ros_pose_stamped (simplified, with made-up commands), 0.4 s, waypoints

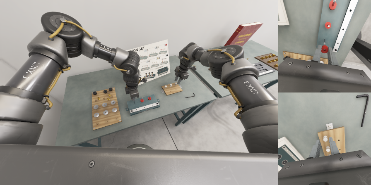R 677 -308 57, 0 0 -100, -94 -33 0, 29. L 469 54 103, 0 2 -100, -95 -32 -1, 21. Base. Camera 123 1 643, 59 2 -81, 3 -100 0
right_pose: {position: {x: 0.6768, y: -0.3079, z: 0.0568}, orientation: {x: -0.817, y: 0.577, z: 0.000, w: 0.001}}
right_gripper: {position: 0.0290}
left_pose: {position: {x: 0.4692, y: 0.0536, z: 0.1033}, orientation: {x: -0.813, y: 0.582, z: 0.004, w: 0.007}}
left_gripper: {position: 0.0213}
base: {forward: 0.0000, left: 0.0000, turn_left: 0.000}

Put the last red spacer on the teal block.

right_pose: {position: {x: 0.6767, y: -0.3076, z: 0.0569}, orientation: {x: -0.817, y: 0.577, z: 0.000, w: 0.000}}
left_pose: {position: {x: 0.4739, y: 0.0481, z: 0.0889}, orientation: {x: -0.815, y: 0.579, z: -0.001, w: 0.000}}
left_gripper: {position: 0.0000}
